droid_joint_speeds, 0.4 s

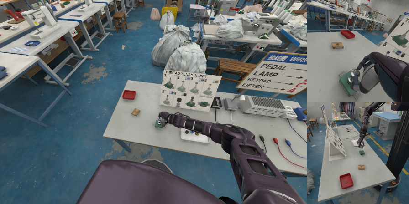R joints 55 14 -110 74 28 -19 73, 431 101 81, -20 28 -94, 81 58 0, 11, tips 14 22 91, 15 54 92, 5 37 53, -8 36 47, -19 36 42. Torso joints 871. Base. Camera 117 26 781, 52 21 -82, 37 -93 0

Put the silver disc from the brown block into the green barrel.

[-0.03, -0.03, 0.00, -0.07, 0.00, 0.04, -0.01, 1.00, 0.000, 0.000, 0.000, 0.000, 0.000, 0.000, 0.000, 0.000, 0.000, 0.000, 0.000, 0.000, 0.000, 0.000, 0.000, 0.000, 0.000, 0.000, 0.000]
